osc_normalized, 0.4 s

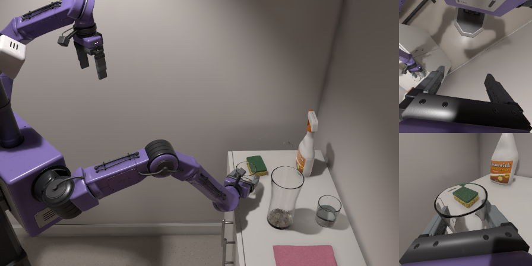R 714 -410 60, 93 27 -26, 28 -96 0, 79. L 360 -9 521, 0 0 -100, 0 100 0, 94. Camera -193 -1047 1126, 56 56 -61, 70 -71 0

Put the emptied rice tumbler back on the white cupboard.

[0.001, 0.006, -0.065, 0.000, 0.000, 0.000, -0.46, 0.000, 0.000, 0.000, 0.000, 0.000, 0.000, -1.00]
